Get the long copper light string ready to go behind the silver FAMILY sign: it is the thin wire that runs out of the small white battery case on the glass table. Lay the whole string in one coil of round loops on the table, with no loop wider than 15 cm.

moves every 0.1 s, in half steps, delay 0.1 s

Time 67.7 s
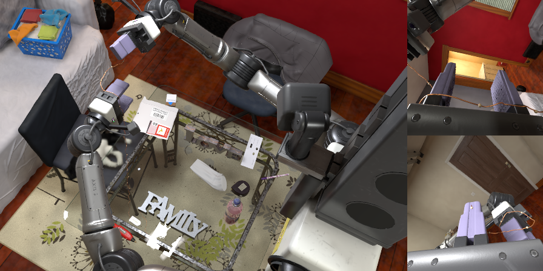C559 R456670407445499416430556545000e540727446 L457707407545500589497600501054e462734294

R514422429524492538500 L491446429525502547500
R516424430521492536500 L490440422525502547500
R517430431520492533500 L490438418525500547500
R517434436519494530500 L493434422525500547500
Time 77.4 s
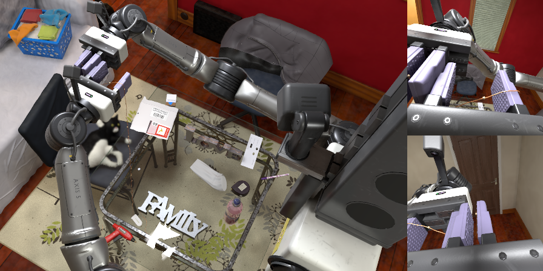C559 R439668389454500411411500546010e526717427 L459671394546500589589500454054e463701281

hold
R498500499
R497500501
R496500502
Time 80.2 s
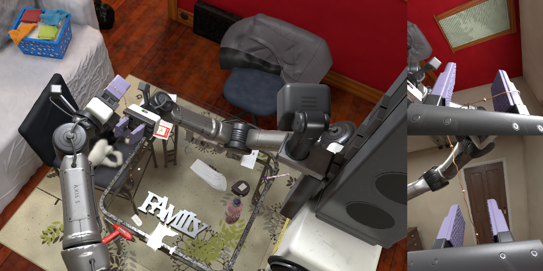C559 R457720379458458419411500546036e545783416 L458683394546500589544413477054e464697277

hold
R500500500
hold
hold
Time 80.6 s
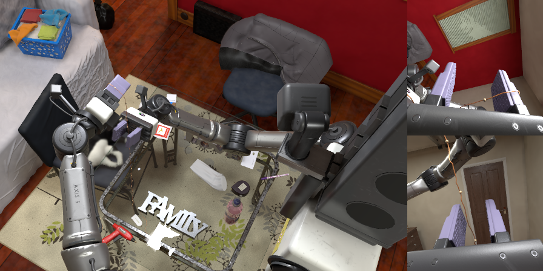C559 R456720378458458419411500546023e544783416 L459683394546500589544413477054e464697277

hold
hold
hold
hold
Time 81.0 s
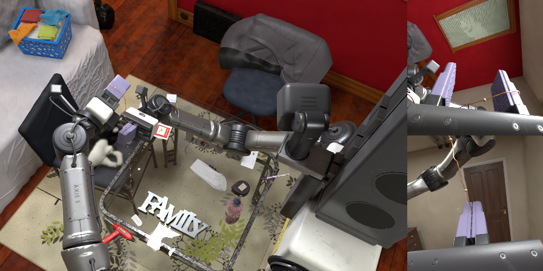C559 R456720378458458419411500546000e544783416 L459683394546500589544413477054e464697277

hold
hold
hold
hold
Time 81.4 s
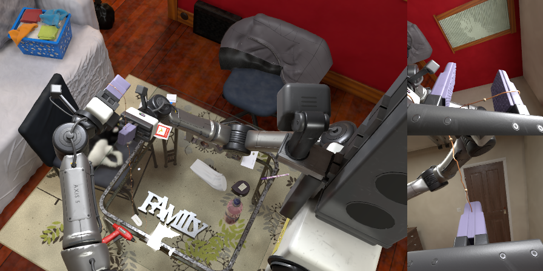C559 R456720378458458419411500546000e544783416 L459683394546500589544413477054e464697277

hold
hold
hold
hold
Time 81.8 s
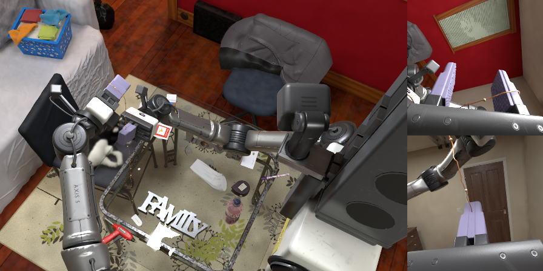C559 R456720378458458419411500546000e544783416 L459683394546500589544413477054e464697277

hold
hold
hold
hold
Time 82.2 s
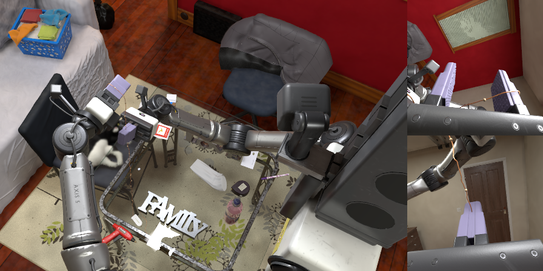C559 R456720378458458419411500546000e544783416 L459683394546500589544413477054e464697277

R500500500499496502500 L508498495505500508500
R501498498499492502500 L519496488510500518500
R504498498503484502500 L535498472521500531500
R503500499508478502500 L551502453535502544500
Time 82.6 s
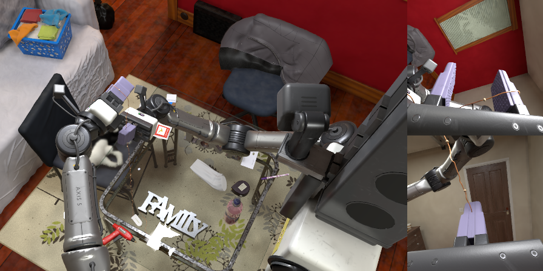C559 R456720377463458417409499541000e543782416 L462682391546499589555422470054e463698273

R504504500513470501500 L568516428554510558500
R505506499519464500500 L577534409571516569500
R506508501526466495500 L572560401575524577500
R505508503532470493500 L564582408573528580500
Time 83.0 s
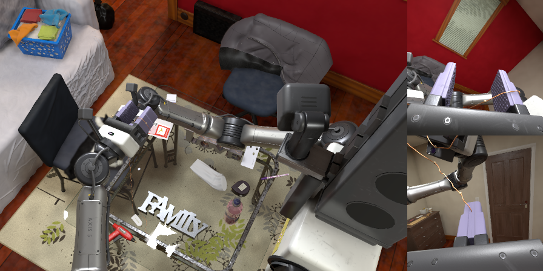C559 R457721377484470406402496518000e537773419 L477689374559486580576475440054e461719260

R504508505537478492500 L552602428564526584500
R503508506541484489500 L541614450558522587500
R502510508542492488500 L526624471551514591500
R502510508542500488500 L511630490548506591500
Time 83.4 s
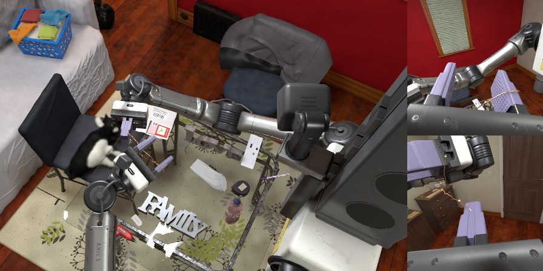C559 R458723379495498400400500505000e534760426 L486712363576499566558548434054e463736255

R501510505542508488500 L492628505547502593500
R500506507541516489500e507466532 L474622517547500593500
R500504507536524491500 L454610526547500593500
R500504507532530493500 L439600533548500591500
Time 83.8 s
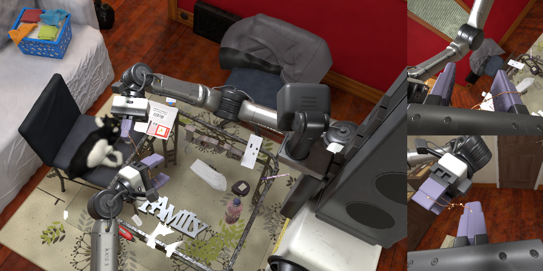C559 R458725380486527405401505516000e535753433 L481737365567525570509591459054e465744255

R499504506527536497500 L425584541548500591500
R498502503521538501500 L413566549548500591500e502524524
R499502502511542504500 L402544552549500594500
R498500503505542508500 L396524555547498593500
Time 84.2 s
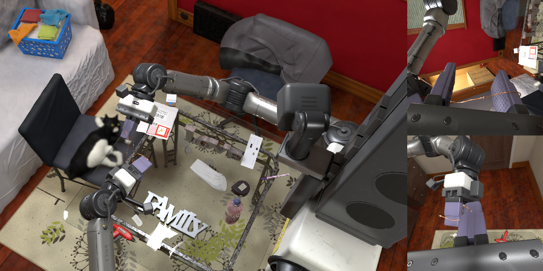C559 R458725381461541418410501543000e541751441 L464751375546537580447584492054e465750261

R496500502498542511500 L395502556548498591500
R496498500492542514500 L395480556550498592500
R497496498485538517500 L400456552550498592500
R497496498481532521500 L406436549550498592500
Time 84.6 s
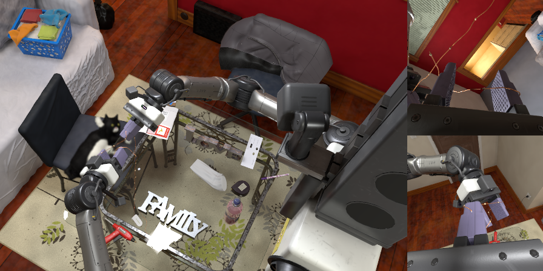C559 R457725381435533432427496568000e547756445 L442749386523530593406532513054e465755271

R495492497474526524500 L415414543550498592500
R496490495470520527500 L429400535549498589500
R497490494467512529500 L446384524549500589500
R497490494467504529500 L465374516550500592500
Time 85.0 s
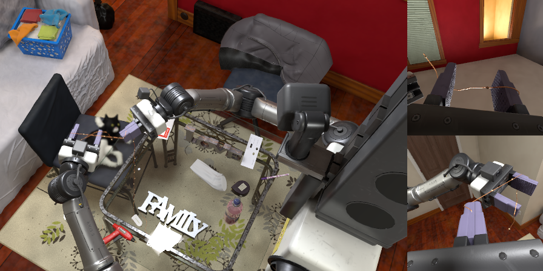C559 R456723380421506439439499579000e551768441 L427729393511506599408462512054e466756285

R497492494467494529500 L490370513550506592500
R498492492468486527500e507548465 L514370511546512592500
R499494495470480527500e499548451 L544372512539522595500
R500494493474474524500 L571378514532528600500
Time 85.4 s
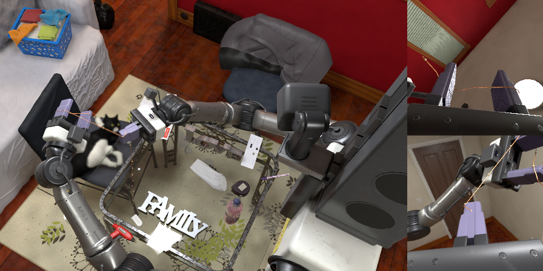C559 R455721379428477435432504573000e552778433 L430703396523485596455411497054e466750299

R500494493478468522500 L595396507525526603500
R501496494483464520500 L609416500521520603500
R503498495488466516500 L601444490518514587500
R504496498496472511500 L581466485518508568500
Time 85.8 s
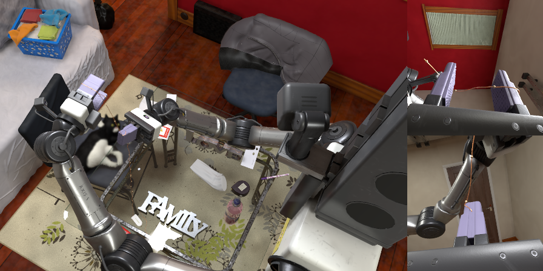C559 R455720378449459424417503555000e547784419 L450685396545496589523404484054e465740304

R503498499499480506500 L553484485515502546500
R503498499501488503500 L532492489510500527500
L516498493505502512500
R500500500500498500500
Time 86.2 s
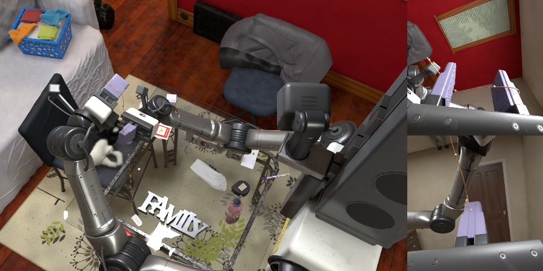C559 R456720378458458420411500547000e545783417 L458683394546500589545414477054e465740302

hold
hold
hold
hold
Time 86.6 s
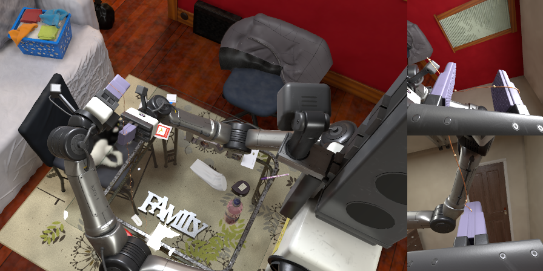C559 R456720377458457420411500546000e545783417 L458683394547500588545414477054e465740302

hold
R500500500500500500530
hold
hold
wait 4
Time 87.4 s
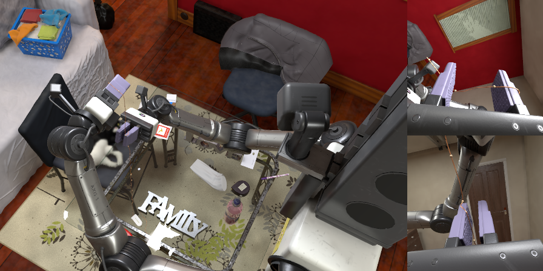C559 R456720377458457420411500546022e545783417 L458683394547500588545413477054e465740302

hold
hold
hold
R499500502 L500502500499498495500
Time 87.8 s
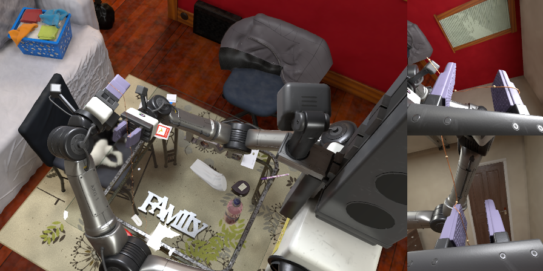C559 R456720377458457420411500546030e545783417 L458683394547500589545413477054e465740302

R499504502 L501504498494498487500
R499508502 L504510498486500473500
R499514502 L508514495477500456500
R499518502 L506518497467500434500
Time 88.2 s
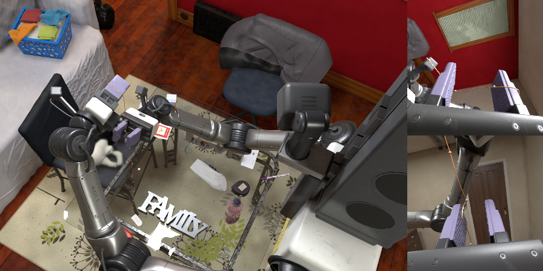C559 R456721378458457420411500546030e545783417 L459684393546500589532407484054e465742300

R497520501 L503520499456500416500
R496524502 L492524505451502406500
R496528502 L481528509448502402500
R495534504 L477534512448500400500
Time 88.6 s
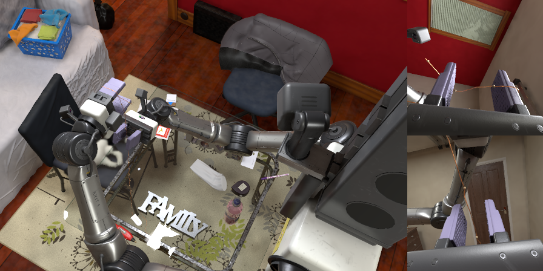C559 R455726378458457420411500546030e546785416 L458688394546499589472405514054e464742297

R494536503 L478538510448500400500
R494540503 L483544509447500401500
R494544503 L489544507447500401500
R494542503 L492544505448500400500
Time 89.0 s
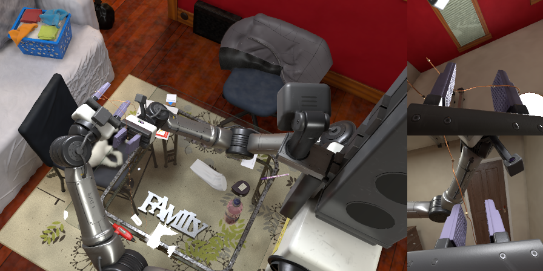C559 R454734379458457420411500546030e548788413 L454697396546499589419458542054e463743294

R494540503 L494542503448502400500
R494542503 L494542503448502402500
R494544503 L495542501448500402500
R495542501 L498544499447500401500
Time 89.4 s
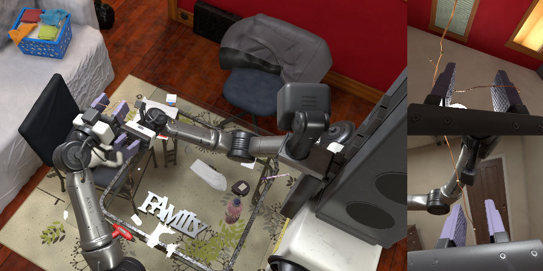C559 R453743380458457420411500546030e549790411 L453706397546499589418538543054e463744289

R495540501 L505542496447502401500e495494469
R494536503 L510536494447502401500e493488468
R496532502 L513532494447500401500e494488466
R496528502 L506530497447500401500e496486472
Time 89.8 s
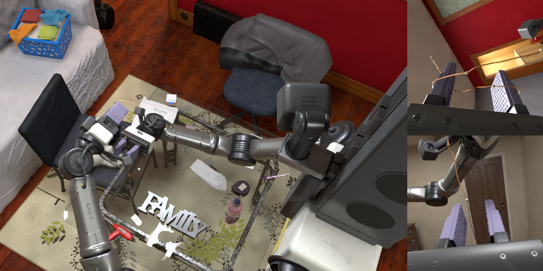C559 R451751380458457420411500546030e550792410 L454714396546499589469593517054e462742283

R496524502 L497526501448502402500e495478485
R495524504 L486526508448502400500e497480498
R496530502 L478532513447500401500
R496536502 L478538513447500401500
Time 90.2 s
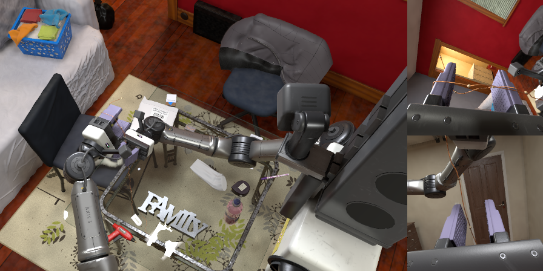C559 R451756381458457420411500546030e550792408 L453720397546499589540590481054e461738282

R494540503 L481540509447502401500
R494542503 L486542508448502402500
R494542503 L490542506448500402500
R495542501 L494544503447500401500
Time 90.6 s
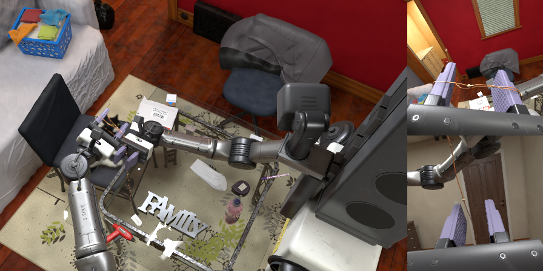C559 R450765381458457420411500546030e549792407 L449729399546499589585530456054e461736283

R495542501 L495544501447502401500
R497542501 L500544500447502401500
R499542502 L505544499447502401500
R500538500 L508538495453500410500
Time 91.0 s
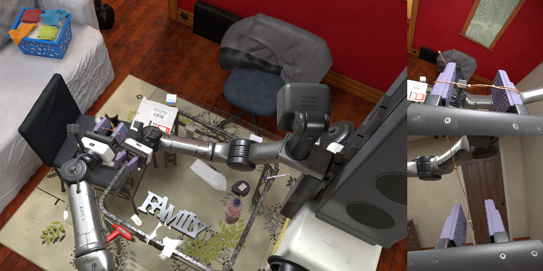C559 R449774382458457420411500546030e549792405 L449738399546499589577451459054e460734283

R500530500 L509530493460500426500
R501520498 L510522494470500445500
R500512500 L508512498481502466500
R500506500500500500470 L505506499490502482500
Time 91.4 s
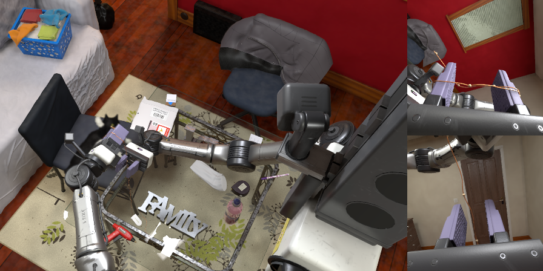C559 R449779382458457420411500546030e548792405 L451744398546499589542412478054e460733282

L503502499497500494500
L500500500
L500500500500500500500
hold
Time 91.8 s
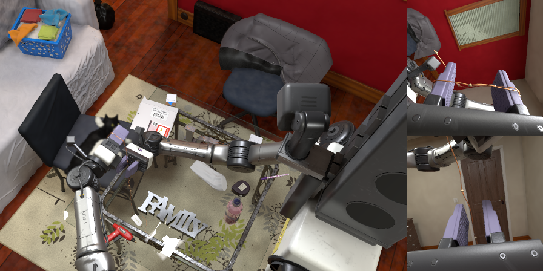C559 R449780382458457420411500546015e548792404 L451744398546499589537409480054e460733282

L500500500
hold
hold
hold
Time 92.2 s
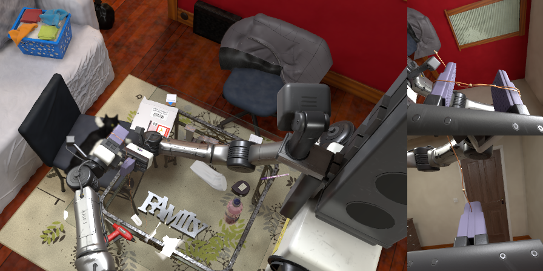C559 R449780382458457420411500546000e548792405 L451744398546499589537409480054e460733282

hold
hold
hold
hold
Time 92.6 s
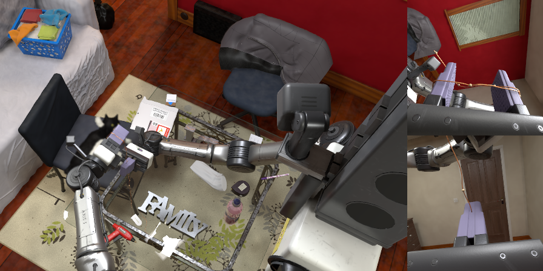C559 R449780382458457420411500546000e548792405 L451744398546499589537409480054e460733282

hold
hold
hold
hold
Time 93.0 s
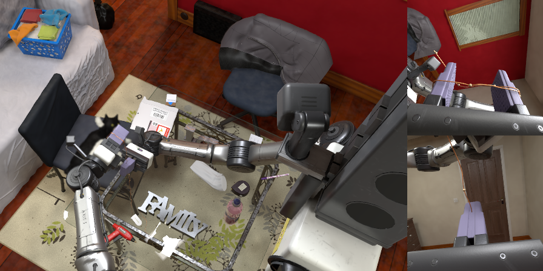C559 R449780382458457420411500546000e548792405 L451744398546499589537409480054e460733282

hold
hold
hold
hold
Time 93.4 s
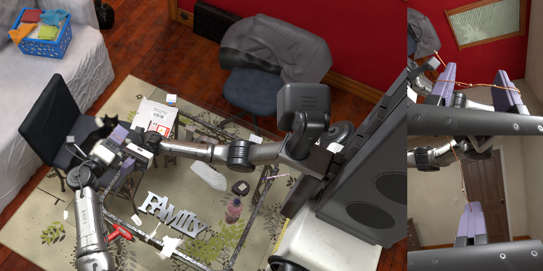C559 R449780382458457420411500546000e548792405 L451744398546499589537409480054e460733282

hold
hold
hold
hold
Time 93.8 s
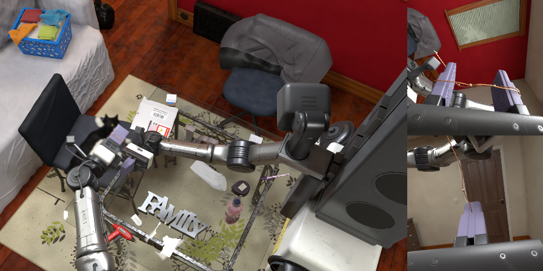C559 R449780382458457420411500546000e548792405 L451744398546499589537409480054e460733282

hold
hold
hold
hold
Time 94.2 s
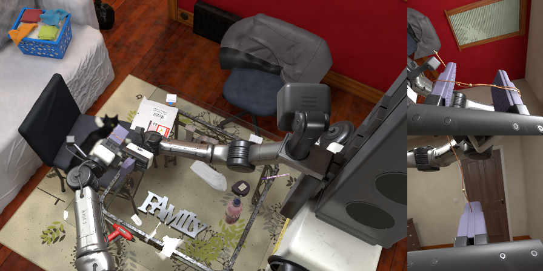C559 R449780382458457420411500546000e548792405 L451744398546499589537409480054e460733282

hold
hold
hold
hold
